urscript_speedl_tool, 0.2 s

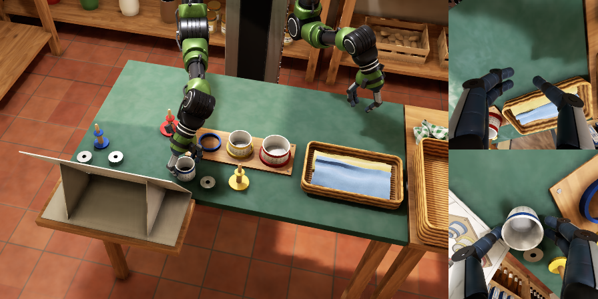R -109 1141 896, 0 100 0, 68 0 73, 67, tips 0 -41 145, 12 43 147, -12 43 147. L 476 1060 1098, 0 100 0, 73 0 -69, 31, tips 0 25 145, 12 -23 146, -12 -23 147. Base. Camera 1187, 1 76 65, 100 -1 0

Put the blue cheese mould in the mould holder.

speedl(in_tool([0.000, 0.000, 0.000, 0.00, 0.00, 0.00]), a=5) # right
rq_move(137) # right
set_thumb([0.000, 0.014, 0.000]) # right
set_index([0.000, -0.015, 0.000]) # right
set_middle([0.000, -0.015, 0.000]) # right
speedl(in_tool([0.000, 0.000, 0.000, 0.00, 0.00, 0.00]), a=5) # left
rq_move(192) # left
set_thumb([0.000, 0.000, 0.000]) # left
set_index([0.000, 0.000, 0.000]) # left
set_middle([0.000, 0.000, 0.000]) # left
set_base([0.000, 0.000, 0.00])
